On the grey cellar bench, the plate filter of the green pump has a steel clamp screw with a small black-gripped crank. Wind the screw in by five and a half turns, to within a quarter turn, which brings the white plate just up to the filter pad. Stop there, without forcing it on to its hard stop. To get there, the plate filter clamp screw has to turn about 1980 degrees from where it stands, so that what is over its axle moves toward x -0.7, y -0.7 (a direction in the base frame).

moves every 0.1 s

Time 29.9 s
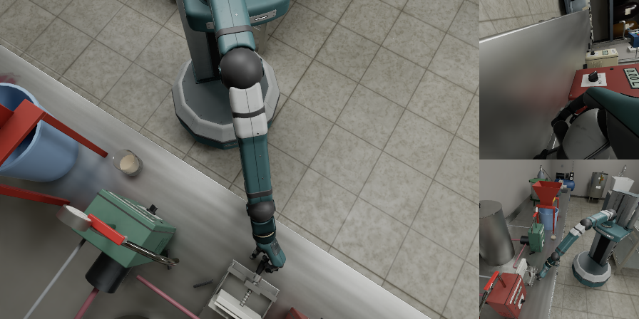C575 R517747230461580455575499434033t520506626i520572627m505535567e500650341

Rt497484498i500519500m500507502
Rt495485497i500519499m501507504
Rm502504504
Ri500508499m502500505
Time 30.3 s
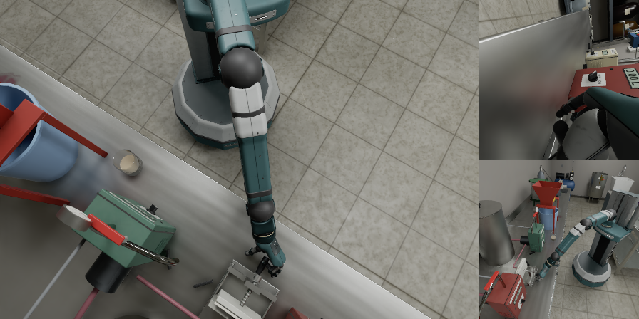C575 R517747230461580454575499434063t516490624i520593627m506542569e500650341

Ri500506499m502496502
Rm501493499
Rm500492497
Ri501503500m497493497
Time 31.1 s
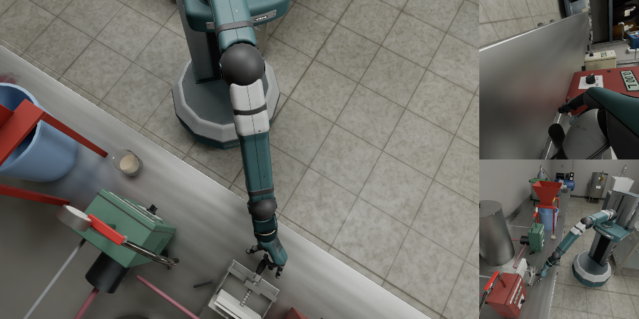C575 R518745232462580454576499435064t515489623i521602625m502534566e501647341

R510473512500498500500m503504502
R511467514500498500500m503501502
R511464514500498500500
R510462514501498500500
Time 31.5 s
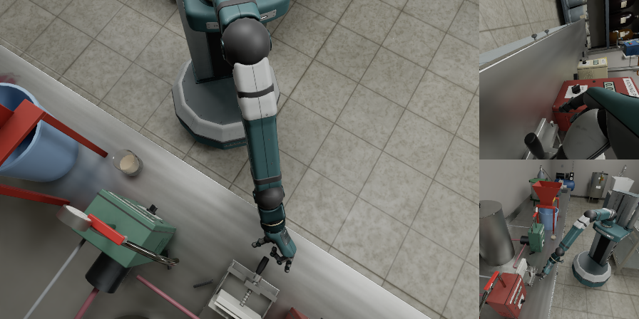C575 R523732237463580453578498437067t515489623i521605625m505537568e503631344

R509462513
R507461511500499500500
R506461510500499500500
R506466509500499500500
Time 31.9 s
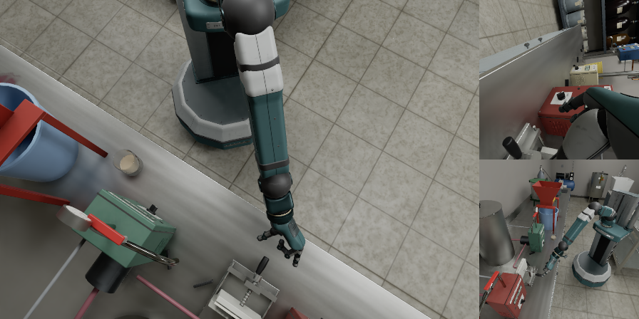C575 R526714242464580452579498439067t515489623i521605625m506537569e503616349

R504474507
R502486503
R500495501
hold
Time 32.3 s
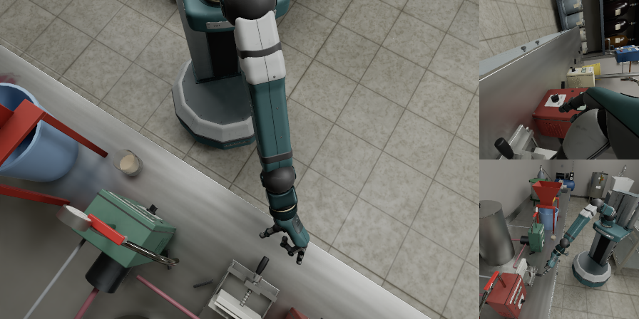C575 R527709244465580452579498439067t515489623i521605625m506537569e503611352

hold
hold
hold
hold
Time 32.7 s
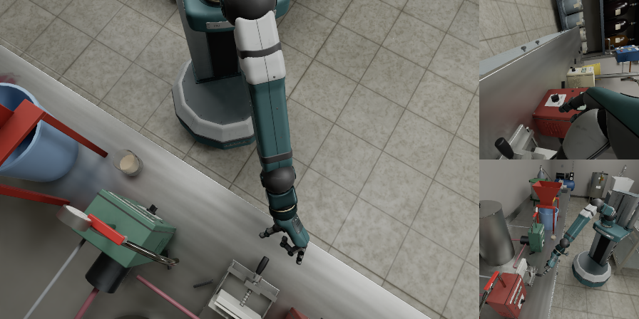C575 R527709244465580452579498439067t515489623i521605625m506537569e503610352

hold
hold
hold
hold
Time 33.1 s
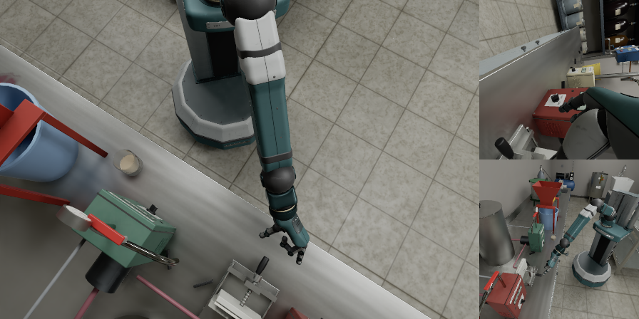C575 R527709244465580452579498439067t515489623i521605625m506537569e503611352

hold
hold
hold
hold
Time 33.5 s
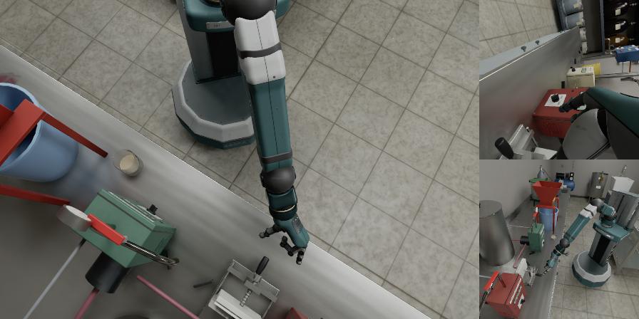C575 R527709244465580452579498439067t515489623i521605625m506537569e503611352

done
